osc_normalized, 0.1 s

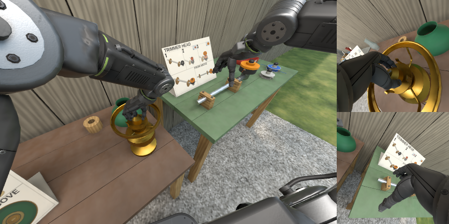R 469 -330 1061, 0 0 -100, 100 0 0, 81, tips 13 -10 103, 18 89 104, 3 90 105, -11 90 102, -24 88 86. L 490 -1 923, -4 4 -100, -33 -94 -2, 32, tips 13 -18 105, 20 -61 105, 5 -63 105, -9 -36 47, -19 -35 43. Base. Camera 131 -26 1287, 68 -20 -70, -28 -96 0

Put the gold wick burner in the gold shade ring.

[0.000, 0.000, 0.000, 0.000, 0.000, 0.000, -1.00, 0.000, 0.000, 0.000, 0.000, 0.000, 0.000, 0.000, 0.000, 0.000, 0.000, 0.000, 0.000, 0.000, 0.000, 0.000, 0.001, 0.002, -0.006, 0.000, 0.000, 0.000, 0.57, 0.001, -0.008, -0.004, 0.000, 0.000, 0.000, 0.000, 0.000, 0.000, 0.000, 0.000, 0.000, 0.000, 0.000, 0.000, 0.000, 0.000, 0.000]
